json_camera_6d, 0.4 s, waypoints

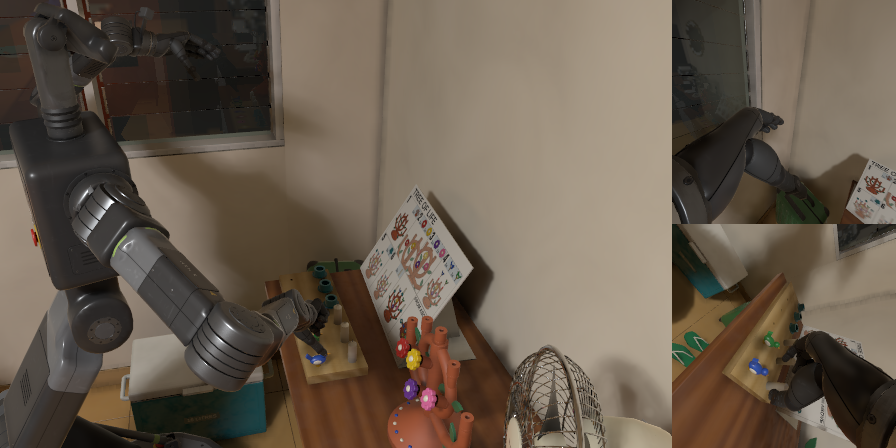R -37 258 1317, 48 70 53, -23 -48 84, 32, tips 15 15 124, 15 79 126, 7 44 74, -10 40 66, -22 40 60. L -334 -411 1530, 75 58 32, -28 72 -64, 96, tips 15 12 123, 21 -106 124, 4 -106 125, -13 -107 122, -28 -104 102. Base. Camera 971, 1 -87 -49
{"right": {"position": [-0.037, 0.258, 1.317], "rotation": [-0.845, 0.530, 0.076, -0.228, -0.484, 0.845], "gripper": 0.032, "thumb": [0.015, 0.015, 0.124], "index": [0.015, 0.079, 0.126], "middle": [0.007, 0.044, 0.074], "ring": [-0.010, 0.040, 0.066], "little": [-0.022, 0.040, 0.060]}, "left": {"position": [-0.334, -0.411, 1.530], "rotation": [0.602, -0.388, -0.698, -0.279, 0.717, -0.639], "gripper": 0.096, "thumb": [0.015, 0.012, 0.123], "index": [0.021, -0.106, 0.124], "middle": [0.004, -0.106, 0.125], "ring": [-0.013, -0.107, 0.122], "little": [-0.028, -0.104, 0.102]}, "base": [0.000, 0.000, 0.000]}

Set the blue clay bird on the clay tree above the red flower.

{"right": {"position": [-0.043, 0.275, 1.335], "rotation": [-0.846, 0.530, 0.063, -0.236, -0.478, 0.846], "gripper": 0.032, "thumb": [0.015, 0.014, 0.125], "index": [0.015, 0.079, 0.126], "middle": [0.007, 0.044, 0.074], "ring": [-0.010, 0.040, 0.065], "little": [-0.022, 0.040, 0.060]}, "left": {"position": [-0.333, -0.411, 1.531], "rotation": [0.602, -0.388, -0.698, -0.280, 0.716, -0.639], "gripper": 0.096, "thumb": [0.015, 0.012, 0.123], "index": [0.021, -0.106, 0.124], "middle": [0.004, -0.106, 0.125], "ring": [-0.013, -0.107, 0.122], "little": [-0.028, -0.104, 0.102]}, "base": [0.000, 0.000, 0.000]}
